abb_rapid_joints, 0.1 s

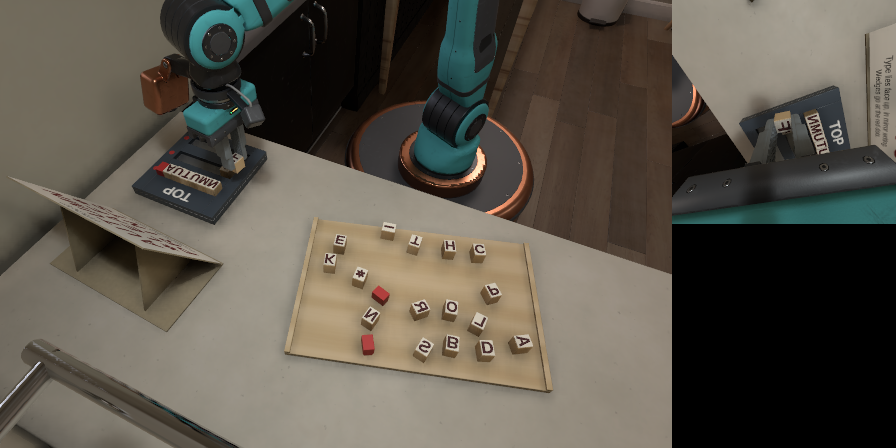R joints 42 6 103 0 70 72, 540 -433 858, 0 1 -100, 91 -41 0, 21. Camera 1045 -190 1363, -61 -8 -79, -15 99 2
MoveAbsJ [42.2,6.5,103.1,0.4,70.4,71.6], vmax, fine, tool0;
g_MoveTo 20.8;

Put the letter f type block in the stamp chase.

MoveAbsJ [46.0,8.1,101.8,0.1,69.8,61.0], vmax, fine, tool0;
g_MoveTo 0.0;
